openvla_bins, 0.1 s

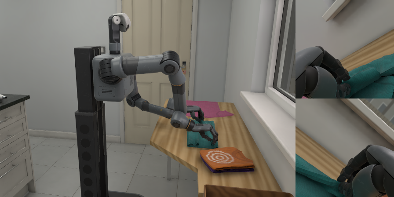R 352 231 1380, 50 85 14, 85 -45 -26, 0, tips 18 47 120, 25 60 125, 6 58 124, -13 52 121. L 344 143 1666, 45 82 36, -85 52 -11, 0, tips 17 -47 120, 25 -61 125, 6 -58 124, -13 -53 121. Base. Camera 614, 0 -97 -26

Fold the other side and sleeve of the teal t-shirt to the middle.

127 129 128 128 128 127 0 128 128 128 128 128 128 128 128 128 128 128 128 127 129 129 128 127 127 0 128 128 128 128 128 128 128 128 128 128 128 128 128 128 128
